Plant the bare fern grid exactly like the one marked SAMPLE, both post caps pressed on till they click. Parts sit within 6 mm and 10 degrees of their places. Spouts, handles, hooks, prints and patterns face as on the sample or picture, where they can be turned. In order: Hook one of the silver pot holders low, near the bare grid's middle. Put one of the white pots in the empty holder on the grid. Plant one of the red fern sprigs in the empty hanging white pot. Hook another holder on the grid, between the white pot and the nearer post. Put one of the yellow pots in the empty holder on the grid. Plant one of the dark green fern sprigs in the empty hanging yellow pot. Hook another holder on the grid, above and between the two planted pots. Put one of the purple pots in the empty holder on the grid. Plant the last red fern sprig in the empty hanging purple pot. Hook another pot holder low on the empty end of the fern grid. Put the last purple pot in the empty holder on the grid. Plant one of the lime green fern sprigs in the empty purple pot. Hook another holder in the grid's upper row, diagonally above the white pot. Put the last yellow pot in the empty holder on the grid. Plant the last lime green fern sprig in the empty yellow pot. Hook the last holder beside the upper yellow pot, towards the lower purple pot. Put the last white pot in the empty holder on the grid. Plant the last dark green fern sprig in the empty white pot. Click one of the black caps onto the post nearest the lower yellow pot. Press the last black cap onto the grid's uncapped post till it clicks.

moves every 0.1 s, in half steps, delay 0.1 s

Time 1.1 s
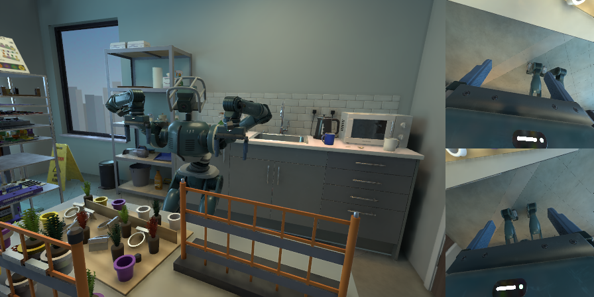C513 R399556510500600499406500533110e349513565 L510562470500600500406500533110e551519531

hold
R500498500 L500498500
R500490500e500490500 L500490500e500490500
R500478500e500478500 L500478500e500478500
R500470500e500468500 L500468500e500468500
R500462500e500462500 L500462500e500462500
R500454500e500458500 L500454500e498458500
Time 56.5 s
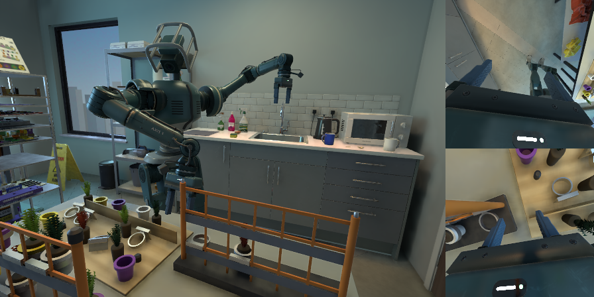C513 R465591404485595472413501550065e408507424 L579505549500600500430500429110e541463612

R386472532504518499500e386486512
R385474528502518500500e384494521
R385480528502520500500e382500533
R383484527504520499500e383504545
R383488525504518499500e381512558
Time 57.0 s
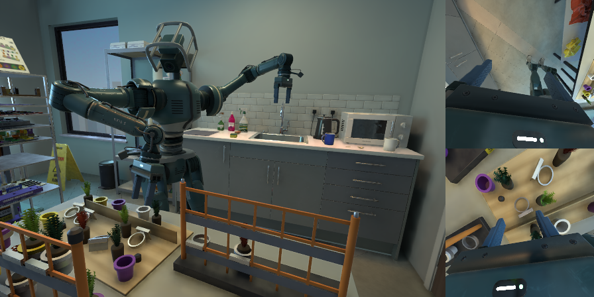C513 R430584413483596478425502566065e369504431 L579505549500600500430500429110e541463612

R385490525502518500500
R385494525502520500500
R383500525502520498500
R383504525502518500500e406524606
R383508525502518500500e423526610
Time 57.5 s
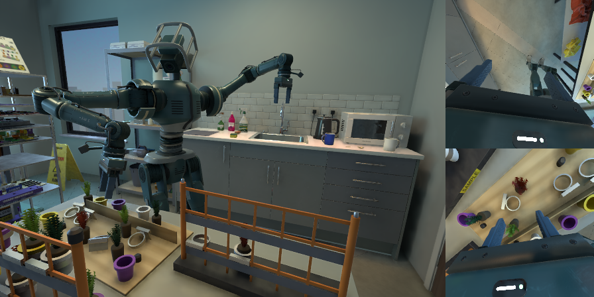C513 R397583420481597482438502578065e340510455 L579505549500600500430500429110e541463612

R384514523502520500500e434516612
R384520521502520500500e451510607
R386526520502518500500
R388532520502518500500
R389538517500518502500e483498573
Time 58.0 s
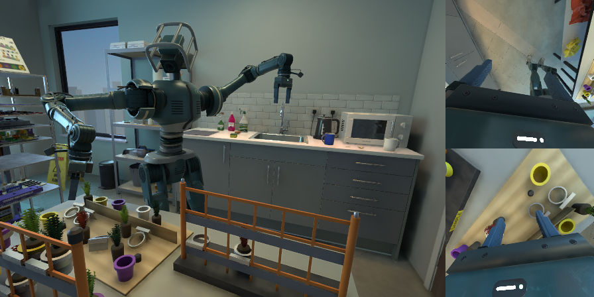C513 R368588425480597487451501587065e328512479 L579505549500600500430500429110e541463612

R399542515500516502500e490502557
R411542515500514500500e495502542
R435538512500510500500e497500525
R460530506500506500500e500506510
R482516502
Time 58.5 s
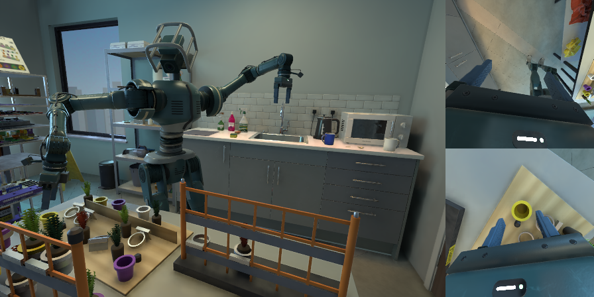C513 R345599430478597491462500593065e325512494 L579505549500600500430500429110e541463612

hold
hold
hold
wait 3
R502518500
R502536500502500498500
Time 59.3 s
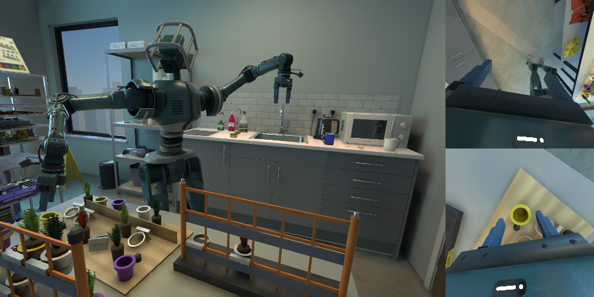C513 R344601430478597491463501593065e325512494 L579505549500600500430500429110e541463612

R500540500
R500536500
R502528500
R500520500
hold
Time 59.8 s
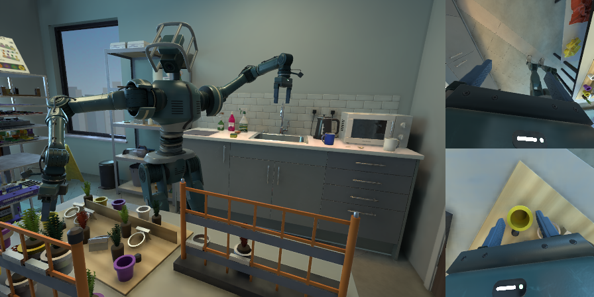C513 R344611429479597491463500593065e326516490 L579505549500600500430500429110e541463612

hold
hold
R500500500500500500484
hold
hold
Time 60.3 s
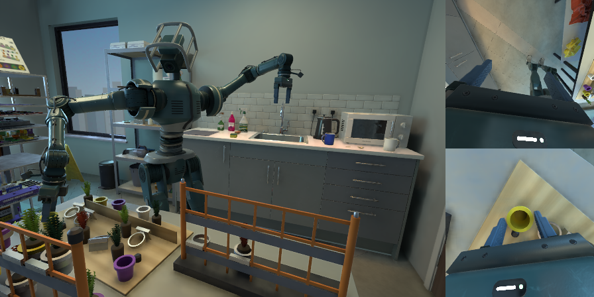C513 R344611429479597491463500593053e326516490 L579505549500600500430500429110e541463612

hold
hold
R500500500500500500495
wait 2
R500478500e497494513
R504458499e496488517
R522448499502496500500e497484507
R546444496502492500500e499486496
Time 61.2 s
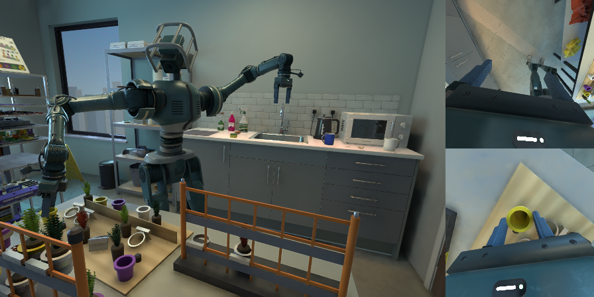C513 R346604429479597491462500592053e326514492 L579505549500600500430500429110e541463612

R574442492502488500500e502490479
R594442492504486501500e505494458
R605444492504484501500e512498440
R608446487504482499500e518498429
R610450487504482499500e524500419
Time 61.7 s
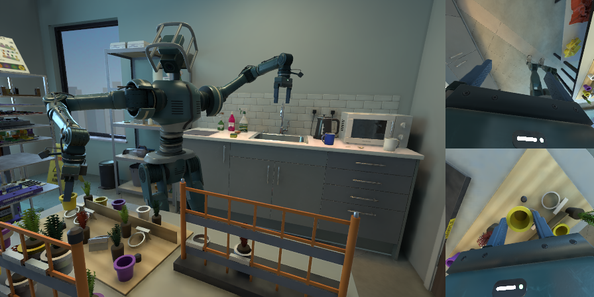C513 R368589427480598491451498587053e327512483 L579505549500600500430500429110e541463612

R612454486502482500500e536500409
R613458484500482500500e548494400
R614460480500482498500e558484398
R616468477500482498500e570478397
R617476475500482498500
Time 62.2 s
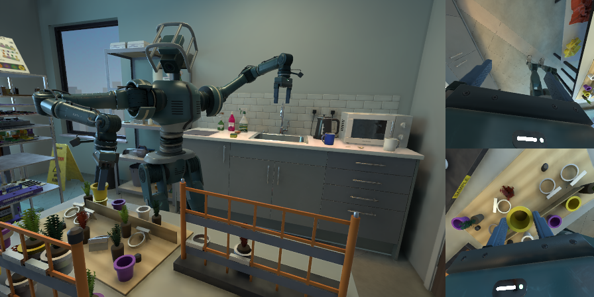C513 R403576422483598489435497576053e343509452 L579505549500600500430500429110e541463612

R619484473498482498500
R619494473498482498500
R619504473498482500500e611474427
R619510473498482500500e616478439
R618516471496480499500e615484453
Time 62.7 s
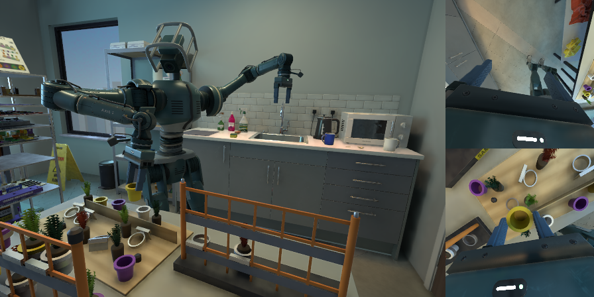C513 R436575414484598484423498564053e372502430 L579505549500600500430500429110e541463612

R619522471496480499500e619490464
R618522467496482499500
R615526465498482498500
R613528462498482498500
R608530459496482499500
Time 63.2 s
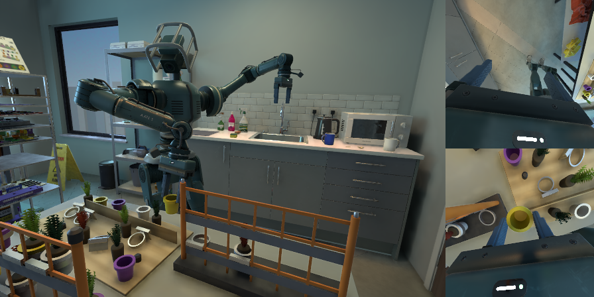C513 R465581406487597480414499551053e399502424 L579505549500600500430500429110e541463612

R596530453496484499500e598520510
R579528450496486501500
R552524454498490500500
R529520463500494498500
R509512476498496498500
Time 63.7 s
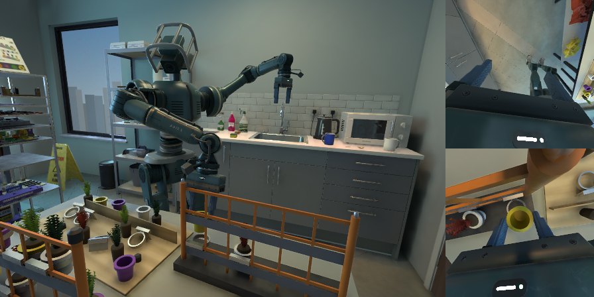C513 R487589394490597477408500540053e425510427 L579505549500600500430500429110e541463612

hold
hold
hold
hold
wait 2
R499514496
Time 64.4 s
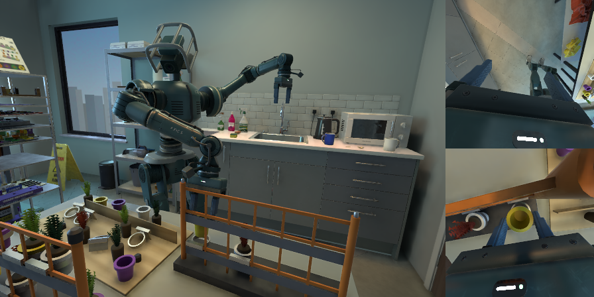C513 R487589393490596476408501539053e426510427 L579505549500600500430500429110e541463612

R496528493500500498500
R497536495
R500538498
R502536500
R500532500
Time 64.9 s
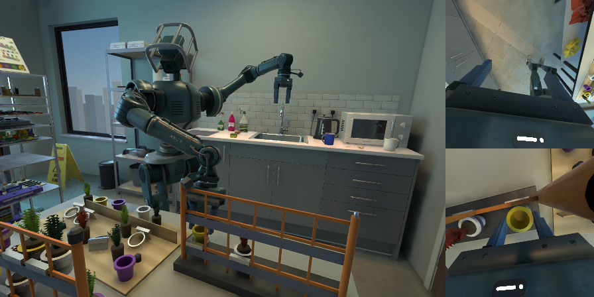C513 R487598391491597475408501539053e427516428 L579505549500600500430500429110e541463612

R500524500
R498516500
R500506500
R500502500
hold
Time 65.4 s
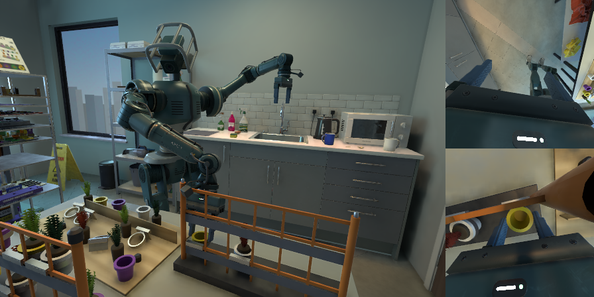C513 R487602391491596475408501539053e428518429 L579505549500600500430500429110e541463612

hold
R500500500500500500512
hold
hold
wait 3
R500488500500500500485
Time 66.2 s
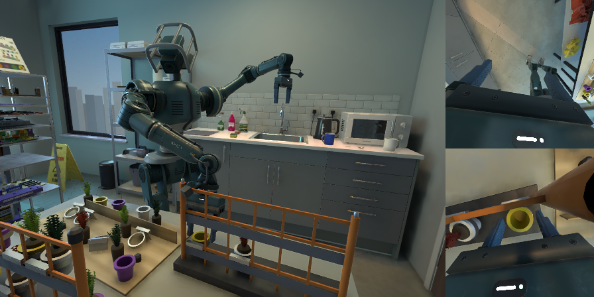C513 R487602391491596475408501539065e428518429 L579505549500600500430500429110e541463612

R500476502e499478496
R497468505e492474493
R490468510498500502500
R479472519497500503500
R470472525495498503500
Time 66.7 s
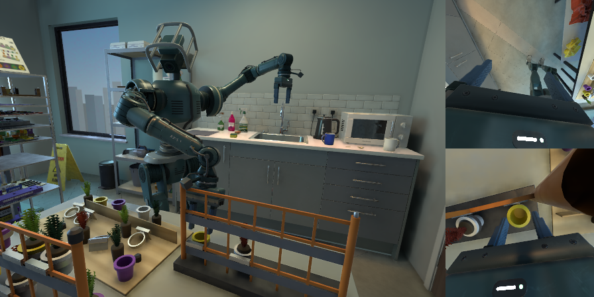C513 R486596393490596475408501539050e426513428 L579505549500600500430500429110e541463612

R453472528495498503500
R437472530493498506500
R417474524491498506500e426470487
R403478515489498506500e415470494
R391482497489498506500e405482498
